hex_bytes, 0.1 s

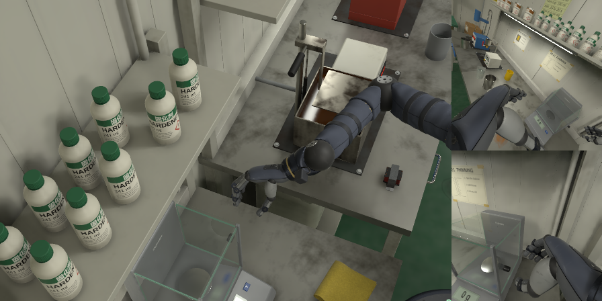R -17 1232 737, -39 81 -44, -89 -20 41, 46, tips 15 16 124, 21 77 125, 4 78 125, -12 79 122, -27 80 109. L 263 1086 355, -58 43 69, 75 -4 66, 96, tips 15 12 123, 21 -106 124, 4 -106 125, -13 -107 122, -28 -104 102. Camera 2306, -5 80 59, 100 6 0

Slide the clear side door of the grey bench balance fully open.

81180288C800800800845800800800800800800800800800800800800800800800800800800800800800000800800800800800800800800800800800800800800800
